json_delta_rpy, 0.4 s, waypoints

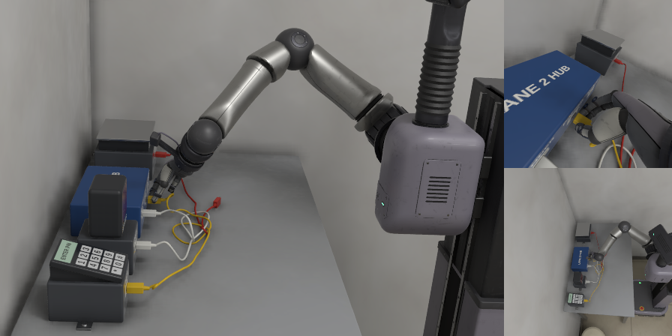R 576 -143 47, 47 18 -86, 6 -98 -17, 11, tips 13 29 103, 20 53 105, 5 53 105, -8 36 47. Base. Camera 495 1254 649, -8 -93 -35, -100 6 6

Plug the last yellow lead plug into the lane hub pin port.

{"arm": {"position": {"x": 3.6, "y": 4.2, "z": -3.0}, "rotation": {"roll": 0.3, "pitch": -2.1, "yaw": -2.0}, "grip": 0.00, "thumb": {"thumb_x": 8.0, "thumb_y": 39.0, "thumb_z": -26.0}, "index": {"index_x": -3.0, "index_y": -23.0, "index_z": -11.0}, "middle": {"middle_x": -0.7, "middle_y": -22.0, "middle_z": -13.0}, "ring": {"ring_x": 0.0, "ring_y": 0.0, "ring_z": -0.1}}, "base": {"forward": 0.2, "left": 0.0, "turn_left": 0.0}}
